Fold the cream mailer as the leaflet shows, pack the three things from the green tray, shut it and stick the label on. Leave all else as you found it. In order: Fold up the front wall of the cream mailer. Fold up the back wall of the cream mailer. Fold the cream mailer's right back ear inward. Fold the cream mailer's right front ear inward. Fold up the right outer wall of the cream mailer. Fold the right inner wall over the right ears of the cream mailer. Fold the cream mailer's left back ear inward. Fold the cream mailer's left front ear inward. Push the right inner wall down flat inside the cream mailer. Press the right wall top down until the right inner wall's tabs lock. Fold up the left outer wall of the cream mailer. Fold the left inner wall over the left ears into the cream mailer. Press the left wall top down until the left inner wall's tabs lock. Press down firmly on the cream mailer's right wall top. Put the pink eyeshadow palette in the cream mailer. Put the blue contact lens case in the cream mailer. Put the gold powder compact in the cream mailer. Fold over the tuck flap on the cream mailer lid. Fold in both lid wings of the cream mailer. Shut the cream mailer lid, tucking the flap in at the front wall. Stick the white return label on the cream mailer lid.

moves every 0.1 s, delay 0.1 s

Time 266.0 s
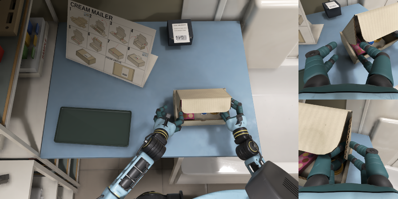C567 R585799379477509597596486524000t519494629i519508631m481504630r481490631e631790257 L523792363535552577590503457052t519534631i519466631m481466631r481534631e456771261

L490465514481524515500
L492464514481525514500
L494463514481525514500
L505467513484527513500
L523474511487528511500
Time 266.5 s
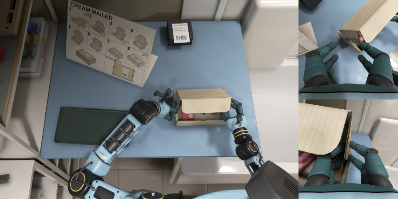C567 R585799379477509597596486524000t519494629i519508631m481504630r481490631e631790256 L518779368541580543568504427052t519534631i519466631m481466631r481534631e450756286

L542482508491530509500e541488557
L557487507494532508500
L564490506496532507500
L567492506497532507500
L556494504498526506500
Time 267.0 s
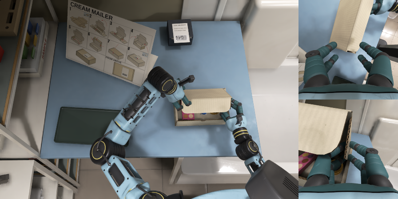C567 R585799379477509597596486524000t519494629i519508631m481504630r481490631e631790256 L535771372541591510528498404052t519534631i519466631m481466631r481534631e468751311

Rm500488495r500521489 L534496502499516503500
Rt500505498i500474484
hold
Ri500475485
hold
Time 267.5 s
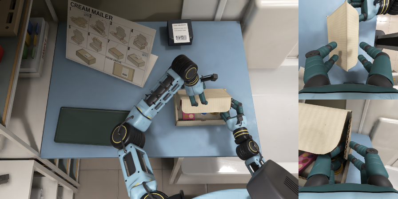C567 R585799379477509597596486524000t519494630i519508631m481504631r481490631e631790256 L550770373537593498504497400052t519534631i519466631m481466631r481534631e482747320

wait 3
L499500499
hold
L500500500
hold
hold
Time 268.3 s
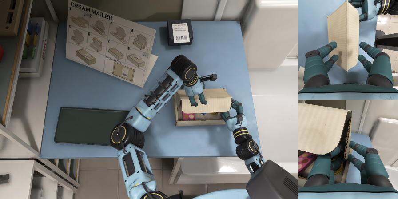C567 R585799379477509597596486524000t519494630i519508631m481504631r481490631e631790256 L549770374538593499504497400052t519534631i519466631m481466631r481534631e482747320

Rt500504499i500481490m500491496r500517492 L503508500
Rt500501500i500493497m500497499r500506498 L507516500500501500500
Rt500499500i500501500m500501500r500499500 L511522500
Rt500497500i500503500m500503500r500497500 L512522500501501500500
Rt500495500i500505500m500505500r500495500 L510519498502500500500
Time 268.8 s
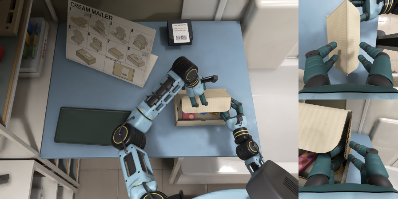C567 R585799379477509597596486524001t519493630i519509632m481505631r481489631e631790256 L551774374538593498504497400052t519534631i519466631m481466631r481534631e484748320

R500499497t500490500i500509499m500514499r500491499 L506515497502499500500
R500499489t500492501m500512500r500495500e504499493 L503511496502499500500
R500498481i500504500m500508500e504498485 L501508496503499500500
R501497475i500501500 L501505496503499500500m500502500
R501497473 L500504496
